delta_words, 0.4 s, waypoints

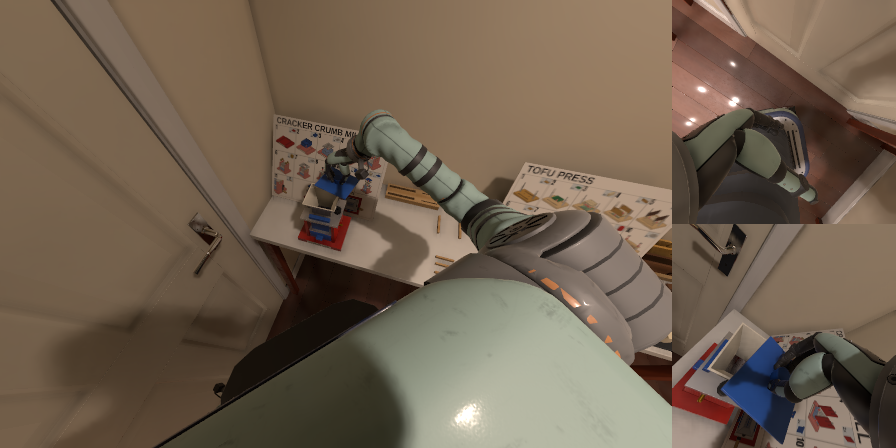R 4 468 449, 1 100 0, -87 1 50, 13, tips 13 27 104, 19 51 105, 2 53 105. L -262 944 -20, 34 51 79, 25 -86 44, 81, tips 13 10 103, 18 -89 104, 3 -90 105. Base. Head -29 57. Camera 1562, 0 84 54, 100 0 0

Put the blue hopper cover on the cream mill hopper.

R left 41 down 16 near 16 ccw 12 close 13t501516495i498492497m501492497 L right 0t500500500 B500500500
